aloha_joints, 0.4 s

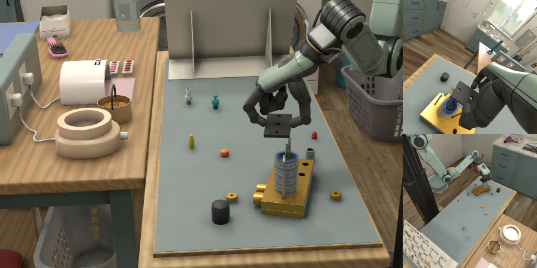R joints -42 15 112 -35 -107 53, 528 262 189, 1 3 -100, 89 -45 0, 29, tips 22 24 131, 22 89 131, 8 54 76, -14 52 68. Torso joints 793. Base. Camera 1059 1447 808, -26 -86 -44, -95 31 -3
[-0.730, 0.261, 1.953, -0.607, -1.859, 0.928, 0.25, 0.022, 0.024, 0.131, 0.022, 0.089, 0.131, 0.008, 0.054, 0.076, -0.014, 0.052, 0.068, 0.793, 0.000, 0.000, 0.000]

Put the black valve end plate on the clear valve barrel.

[-0.802, 0.307, 1.827, -0.639, -1.871, 1.096, 0.12, 0.022, 0.032, 0.129, 0.023, 0.082, 0.129, 0.008, 0.054, 0.076, -0.013, 0.052, 0.069, 0.793, 0.000, 0.000, 0.000]
